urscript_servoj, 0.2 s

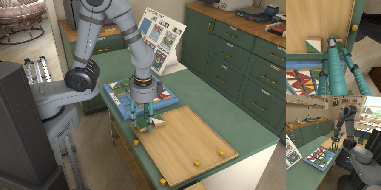R joints 48 23 10 145 -7 28 8, 235 -320 33, 0 0 -100, -100 -5 0, 54. Torso joints 732. Base. Camera -411 -568 671, 76 29 -58, 36 -93 0
servoj([0.8430, 0.3961, 0.1790, 2.5362, -0.1155, 0.4928, 0.1467])
rq_move(148)
set_torso([0.732])
set_base([0.000, 0.000, 0.0000])

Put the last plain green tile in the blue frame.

servoj([0.8402, 0.3830, 0.1001, 2.5031, -0.1524, 0.6218, 0.1311])
rq_move(166)
set_base([0.000, 0.000, -0.0001])
